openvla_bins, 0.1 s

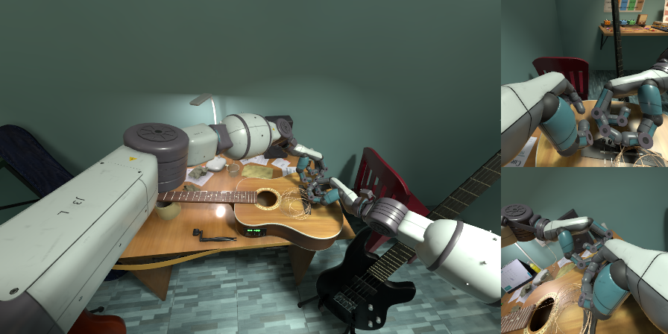R 215 99 695, -86 20 47, 27 -60 75, 0, tips 24 49 133, 29 65 135, 9 55 85. L 257 59 747, 18 96 19, -94 23 -27, 5, tips 24 -40 133, 27 -76 135, 8 -54 93. Base. Head -6 40. Camera 636, 0 -76 -64

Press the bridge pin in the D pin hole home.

128 129 129 128 128 128 0 129 134 125 130 123 125 128 128 128 128 128 128 128 128 128 9 128 128 128 128 128 128 128 128 128 128 128 128 128 128
